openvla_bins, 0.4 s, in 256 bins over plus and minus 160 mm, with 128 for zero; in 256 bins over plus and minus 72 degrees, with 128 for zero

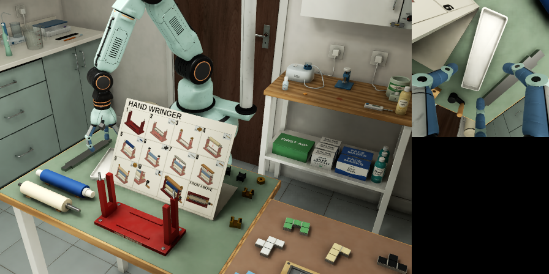R -371 25 1430, -4 88 47, -94 -19 28, 92, tips 0 -54 147, 46 27 147, -47 27 147. Base. Camera 816, 1 -87 -50

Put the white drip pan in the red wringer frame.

119 148 122 130 114 119 167 128 128 128 128 128 128 128 128 128 128 128 128
